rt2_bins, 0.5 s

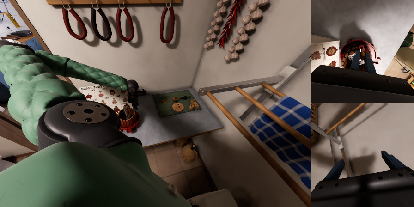R 334 -595 1638, 59 -32 -74, 67 71 23, 110. L 388 570 993, 0 0 -100, -50 -86 0, 15. Base. Head 46 46. Camera 108 60 1618, 49 50 -72, 72 -70 0

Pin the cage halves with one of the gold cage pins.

0 128 128 128 128 128 128 0 129 129 118 128 128 128 255 128 128 128 128 128
